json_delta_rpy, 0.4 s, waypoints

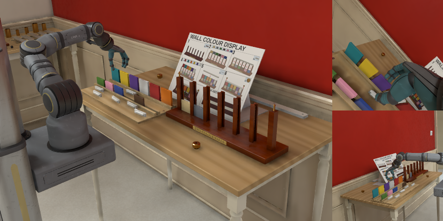R 483 346 919, 1 0 -100, 100 0 1, 41, tips 13 13 105, 18 66 105, 3 66 105. Base. Camera -407 -1139 1461, 56 72 -41, 78 -63 -5

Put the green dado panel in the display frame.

{"arm": {"position": {"x": -24.9, "y": 118.0, "z": -51.9}, "rotation": {"roll": 0.1, "pitch": 0.4, "yaw": 0.0}, "thumb": {"thumb_x": 0.1, "thumb_y": -0.2, "thumb_z": 0.0}, "index": {"index_x": 0.0, "index_y": 0.1, "index_z": 0.0}, "middle": {"middle_x": 0.1, "middle_y": 0.4, "middle_z": 0.0}}, "base": {"forward": 0.1, "left": 0.2, "turn_left": 0.0}}
